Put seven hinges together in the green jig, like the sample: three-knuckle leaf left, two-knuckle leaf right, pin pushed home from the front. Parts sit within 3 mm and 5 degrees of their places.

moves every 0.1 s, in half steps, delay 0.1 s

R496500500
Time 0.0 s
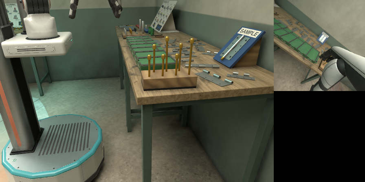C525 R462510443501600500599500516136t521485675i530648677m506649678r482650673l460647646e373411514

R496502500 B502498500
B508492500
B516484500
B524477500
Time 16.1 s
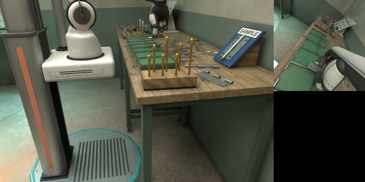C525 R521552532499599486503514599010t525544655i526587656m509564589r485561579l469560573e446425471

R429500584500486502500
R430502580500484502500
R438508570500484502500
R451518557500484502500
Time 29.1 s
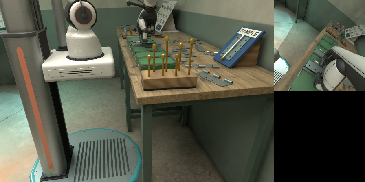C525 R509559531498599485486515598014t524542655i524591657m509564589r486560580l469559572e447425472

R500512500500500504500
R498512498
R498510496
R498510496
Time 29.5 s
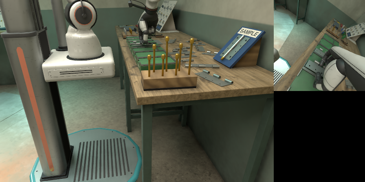C525 R509561532496599485486514598014t524542655i524591657m509564589r486560580l469559572e450425473

R498508496t501510496i502491497r500501499
R498504498500500500500t500503499i500497499
Rt500499500i500501500r500499500
Ri500502500r500499500
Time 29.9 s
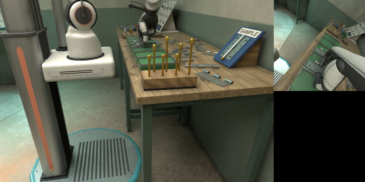C525 R509562532496599485486514598015t524541655i525590657m509564589r486561579l469559572e451425474

Rt500498500i500503500
Rt499496500i499504500m500499504r500499502l500499502
Rt500497500m500499508r500496505l501496504
Rm500499508r500498508l501496504
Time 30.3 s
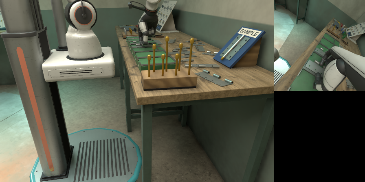C525 R509562532496599485486515598019t523538655i524594656m509563591r486559581l469559573e451425474

Ri500501500m500499506r500501505l501498503
Ri500501500r500501503l501500502
hold
R500496496l500501502
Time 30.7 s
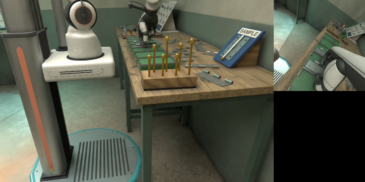C525 R509562532496599485486515598020t524537655i524595656m509562599r486558587l470556578e451425474

R500490496
R498482496t500500499m500500502r500500502l500500502
R498474498m500500505r500500503l500500502
R498468498m500500505l501500502
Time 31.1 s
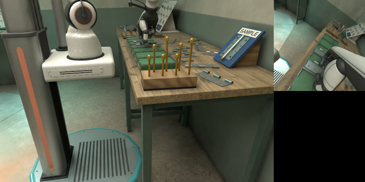C525 R509559531496599485486514598020t524537655i524596656m509562600r486557589l469556580e449425473

R500468498m500500504r500500503l501500502
R498474498r500500503l501500502
R498482496l500500503
R498492496
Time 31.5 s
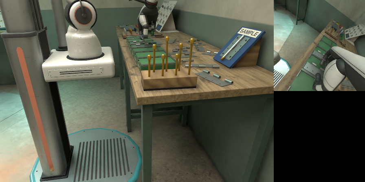C525 R509553532496599485486514598020t524537654i524596656m509562605r486557593l470556582e445425471

Rm500500501l500499502
hold
hold
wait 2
R517492489t500501500i500499500
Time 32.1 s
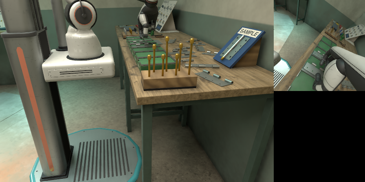C525 R509552532496599485486515598020t524537654i524596656m509562605r486557593l469555585e444425470

R541486482502498500500
R567492472506496500500
R582502463506494500500
R594510459506494500500
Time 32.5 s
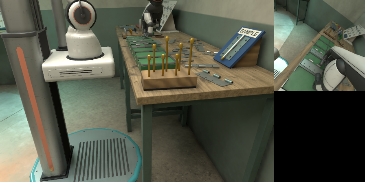C525 R520550527496599488484512598019t524538654i524595656m509562606r486557593l470555585e453426473

R602512458508494500500
R602516456508494500500
R604518456506494498500
R602520456506494498500
